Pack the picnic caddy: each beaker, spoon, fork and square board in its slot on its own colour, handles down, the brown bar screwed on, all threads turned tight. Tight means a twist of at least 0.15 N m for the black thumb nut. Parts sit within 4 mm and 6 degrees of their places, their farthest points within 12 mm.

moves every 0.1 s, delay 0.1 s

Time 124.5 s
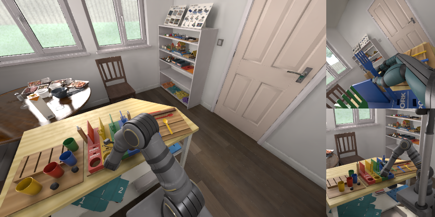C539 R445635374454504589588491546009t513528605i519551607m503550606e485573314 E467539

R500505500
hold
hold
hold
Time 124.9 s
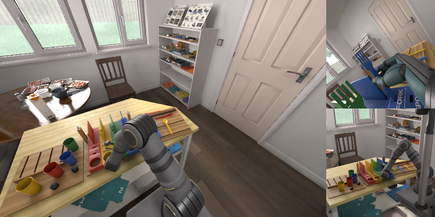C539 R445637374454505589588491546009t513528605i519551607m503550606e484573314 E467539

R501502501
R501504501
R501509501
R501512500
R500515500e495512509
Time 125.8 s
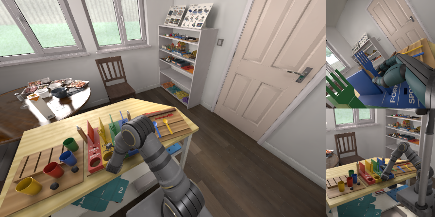C539 R445643374454505589588491546009t513528605i519551607m503550606e482578317 E467539

R501502500
hold
hold
hold
Rt498494500i500504501m500504500
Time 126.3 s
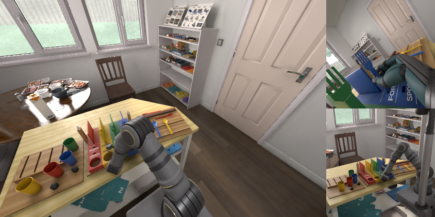C539 R445644374454505589588491546009t513528605i519551607m503550606e481579318 E467539

Rt499495500i500503500
Ri500503500
Rt499494499i500503500m500504499
Ri499503500m500504500
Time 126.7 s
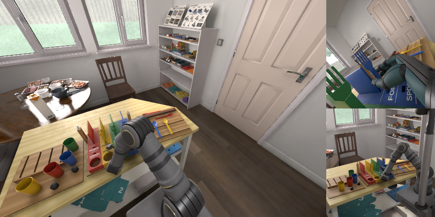C539 R445644374454505589588491546018t512523605i519555607m503554605e481579318 E467539

Rt499497500i499503500m500504500
Rt499500500i499503500
Ri500503500
Ri500503500
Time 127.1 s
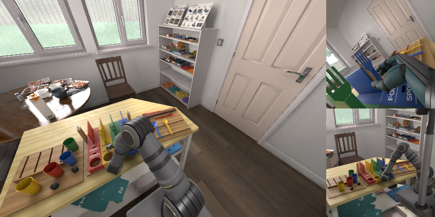C539 R445644374454505589588491546024t511521604i518558607m503557605e481579318 E467539

Ri500503500
hold
hold
Rt502500500i500496498
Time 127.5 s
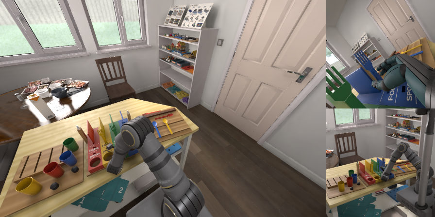C539 R445644374454505589588491546025t510521604i518561607m503558605e481579318 E467539

Rt502495500i500502498m500505500
Rt502494500
Rt501495500
hold
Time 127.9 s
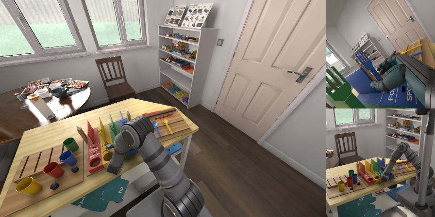C539 R445644374454505589588491546033t512516604i518562605m503562605e481579318 E467539

hold
hold
R502500497
R504499494
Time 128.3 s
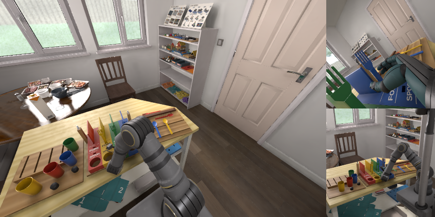C539 R445644374454505589588491546034t513516604i518563605m503563605e481579318 E467539

R506494490
R507485488
R506470490
R504455494500500499500
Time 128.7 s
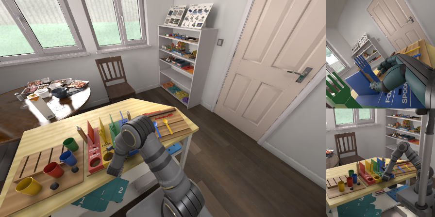C539 R447641370454505589588491546034t513516604i518563605m503563605e482577316 E467539

R502445503499498497500
R500443511497495494500
R499451520495492490500
R498463527494490486500
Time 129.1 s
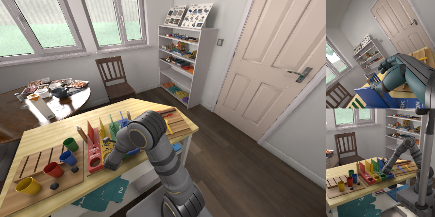C539 R447622372451510586586487550034t513516604i518563605m503563605e494562306 E467539

R499478532493488483500
R500488534493487482500
R501495534492487482500
R503499534492487482500
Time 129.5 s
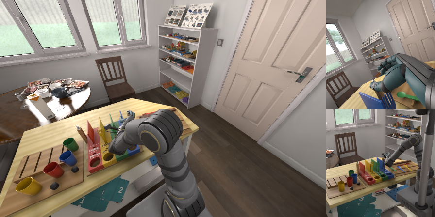C539 R446617381444525579576477561034t513516604i518563605m503563605e501559302 E467539

R504500533492487482500
R506500533492487482500
R508501532492486482500
R509501532492486482500
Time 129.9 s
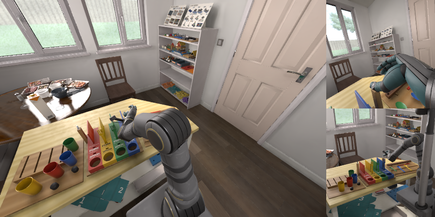C539 R447618393440547565557468576034t513516604i518563605m503563605e506557301 E467539

R511502532492487482500
R512503531492487482500
R515506530492487482500
R517510529492487482500
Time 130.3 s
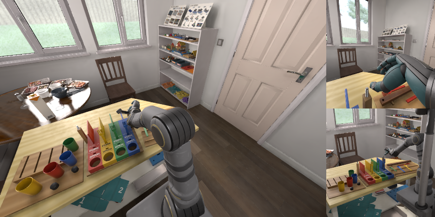C539 R450619402442563553540465585034t513516604i518563605m503563605e508557303 E467539

R519514529492487482500
R520518528492487482500
R522519528491487482500
R523520527492487482500
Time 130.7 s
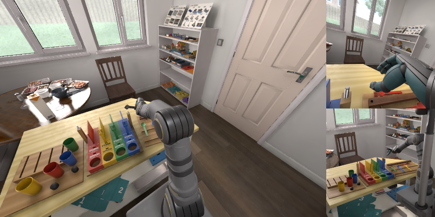C539 R458626412452580536516468593034t513516604i518563605m503563605e509560310 E467539

R525520526492487482500
R527520525492487483500
R529520525492487483500
R531520524492487482500
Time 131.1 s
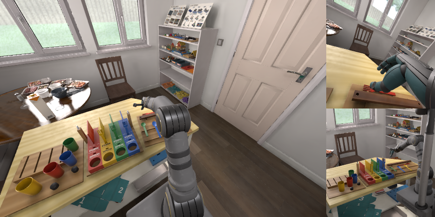C539 R466632419464590523498475597034t513516604i518563605m503563605e509563316 E467539

R533520523492487482500
R534520522492487482500
R536520522492487482500
R537520521492487483500
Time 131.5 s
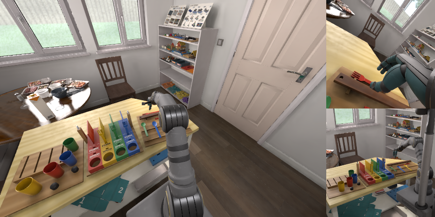C539 R477639427481598510479486597034t513516604i518563605m503563605e510570325 E467539

R533518517493489485500
R527514513495492488500
R517509508497495492500
R509504504
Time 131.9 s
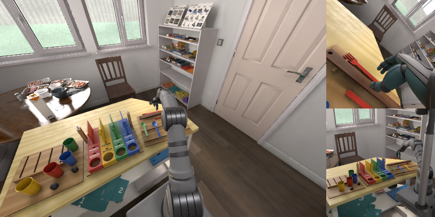C539 R487645424498600500466499594034t513516604i518563605m503563605e509579324 E467539

R504501502
hold
hold
R499500500500499500500
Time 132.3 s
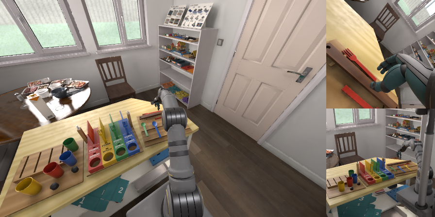C539 R490646433500600500464500593034t513516604i518563605m503563605e512580334 E467539

hold
hold
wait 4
R500499499
hold
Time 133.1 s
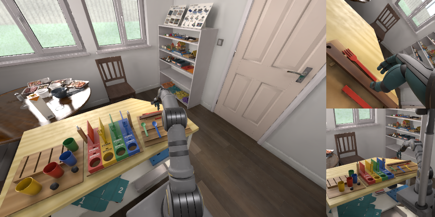C539 R490646433500600500464500593034t513516604i518563605m503563605e512581334 E467539

hold
hold
R500506500
R499514500
R499524500
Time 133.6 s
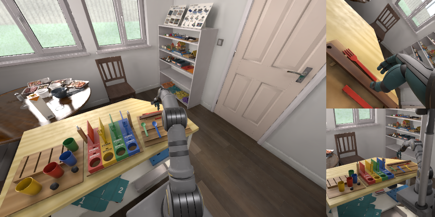C539 R490646433500600500464500593034t513516604i518563605m503563605e512580334 E467539

R499530500
R499530500
R500526499
R500518500
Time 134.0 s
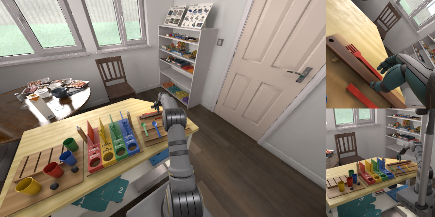C539 R489656433500600499464500593034t513516604i518563605m503563605e512584336 E467539

R500512500
R500507500
hold
hold
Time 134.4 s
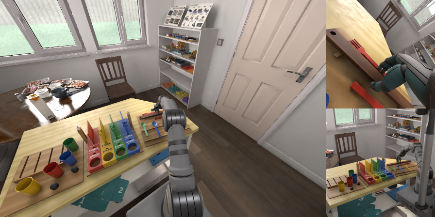C539 R487660424500600500464500593034t513516604i518563605m503563605e510584328 E467539

hold
Rt501507500i500494500m500494500
Ri500492500m500493500
hold
Rt501504500i500497500
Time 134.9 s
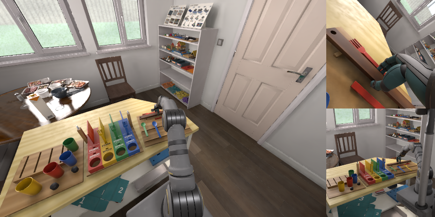C539 R488660424500600500464500593025t513520604i518558605m503558606e510584328 E467539

Rt501506500i499496500m501496499
Rt501507500i499495500m501495499
Ri499493499m501494498
Ri500493498m501493497
Ri500493497
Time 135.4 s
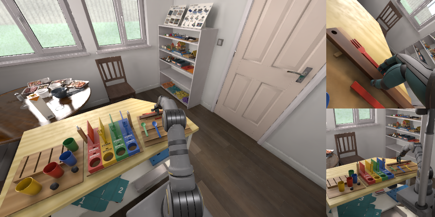C539 R489660433500600500464500593023t514520606i517556606m504556606e512585337 E467539

Rt500507499m500494497
hold
hold
R500500500
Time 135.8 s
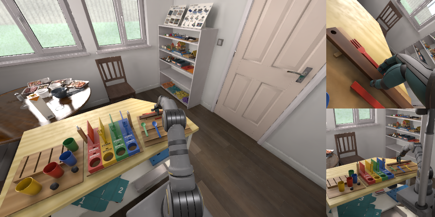C539 R489660433500600500464500593022t514519606i518554605m504554604e512585337 E467539

R500499500
R500495500
R499490500
R495480498
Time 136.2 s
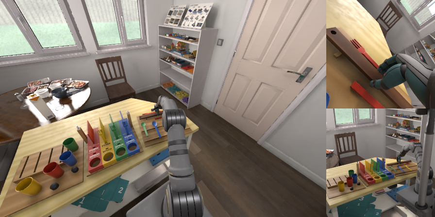C539 R488658424500600500464500593023t514518606i518554604m504554604e510584328 E467539

R489472496500500499500
R479464493499499499500
R469458490499498499500
R462453487498497500500
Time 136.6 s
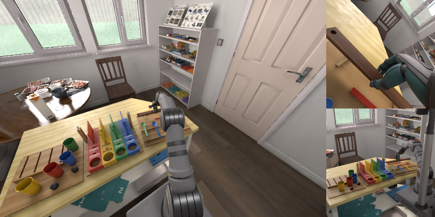C539 R482648422500600499464501593023t514518606i518554604m504554604e506580325 E467539

R458451484498497500500
R456451483498497500500
R455454481498497499500
R452461478498497499500
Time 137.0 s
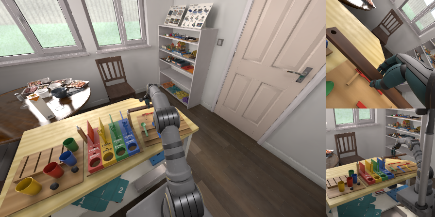C539 R469634417501600497461503592023t514518606i518554604m504554604e502576321 E467539

R449467475498497499500
R446476472499497500500
R445482469499497500500
R444486467500497500500
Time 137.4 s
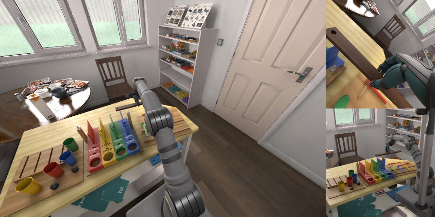C539 R452623409502600495458505590023t514518606i518554604m504554604e496574317 E467539

R445488465
R447488464500498500500
R449489463500498500500
R450491461501498500500
